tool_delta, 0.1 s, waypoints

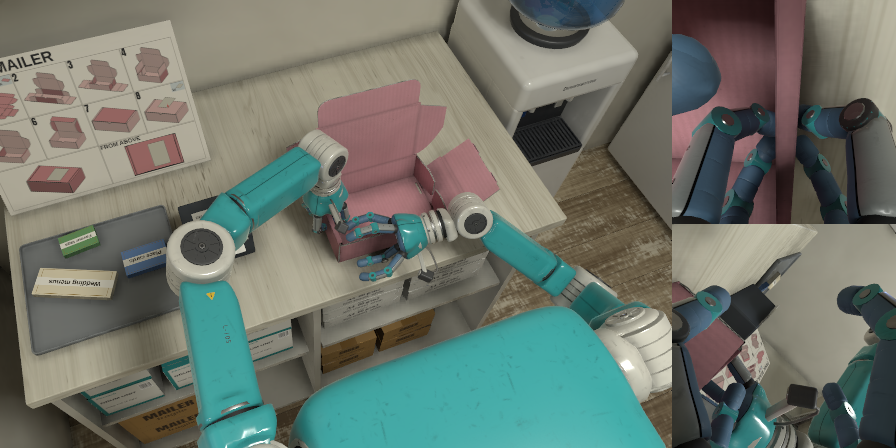R 63 947 527, -95 23 -23, -22 -97 -4, 93, tips 0 -53 123, 53 0 123, 0 53 123, -53 0 123. L 7 1007 630, 6 100 2, -41 4 -91, 11, tips 0 16 120, 9 0 118, 0 -9 119, -17 0 120. Base. Camera 1901, 2 85 52, 100 -2 0

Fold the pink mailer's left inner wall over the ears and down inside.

R499498515501495495501t500500500i500500500m500500500r500500500 L496499501500500500489t500487493i483501488m496520485r526501481 B500500500
